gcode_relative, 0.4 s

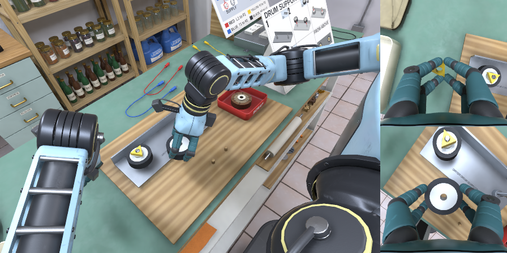R 423 106 109, 26 22 -94, 64 -77 0, 57, tips 19 -37 131, 19 37 131, -19 37 131, -19 -37 131. L 515 333 142, 48 11 -87, 22 -98 0, 1, tips 19 7 130, 19 -10 131, -19 -6 130, -19 7 130. Base. Camera 122 336 562, 52 -46 -72, -73 -68 -8

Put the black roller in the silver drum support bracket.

T1 G91 G1 X55.1 Y-72.2 Z0.7 A0.4 B-0.3 C-9.4 S42.4
T2 G91 G1 X0.0 Y0.0 Z0.0 A0.0 B0.0 C0.0 S0.0
